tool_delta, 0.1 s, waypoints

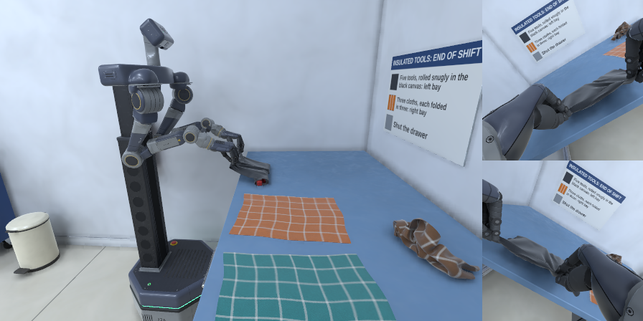R -48 366 1162, 38 91 15, 93 -37 -7, 0, tips 15 40 125, 22 50 126, 4 49 125, -13 47 121, -28 49 110. L -25 367 1335, 33 92 -23, -92 37 14, 0, tips 14 -45 124, 24 -46 124, 2 -49 126, -13 -47 122, -27 -49 109. Base. Camera 1282, -1 30 95, 100 4 0

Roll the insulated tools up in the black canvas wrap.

R497488515504501500500t503524490i498489495m500495497r500500500l500500500 L497512515497501500501t503480492i496510495m502508496r500500500l500500500 B500500500
